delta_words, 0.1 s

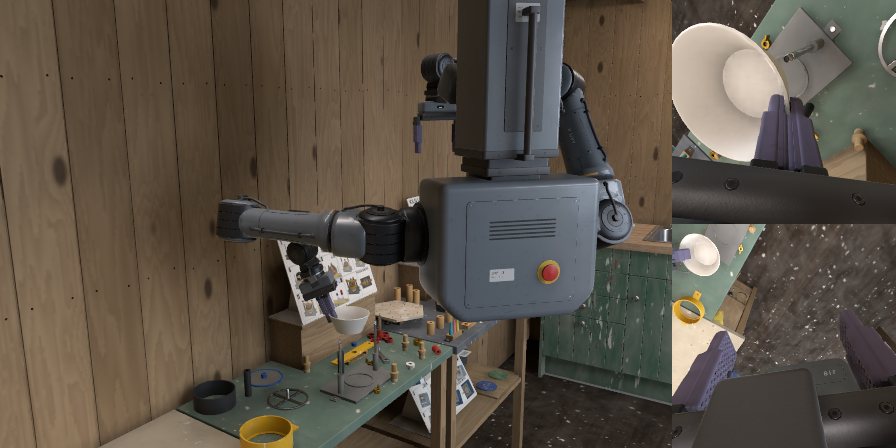R 269 81 1518, 0 100 0, 99 0 16, 94. L -25 549 1519, 37 93 -5, -92 37 11, 4. Base. Camera 774, 0 18 98, 100 2 0

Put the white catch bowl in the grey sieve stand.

R right 0 tipaway 0 L right 14 down 27 away 27 tipaway 0 close 4 B500500500
